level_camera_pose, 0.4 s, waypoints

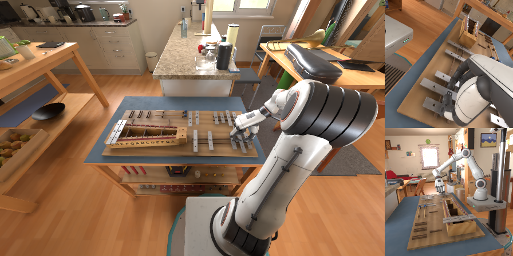R 275 599 437, -2 99 -16, -100 -1 5, 4, tips 25 47 154, 26 84 156, 9 61 98, -14 57 88, -30 57 79. Base. Head 0 48. Camera 1349, 0 74 67, 100 0 0
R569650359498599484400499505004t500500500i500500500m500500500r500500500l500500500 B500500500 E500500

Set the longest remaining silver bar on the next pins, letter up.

R563645359499599484400499504000t501512495i502490495m500500494r500501495l500501496 B500499500 E501500
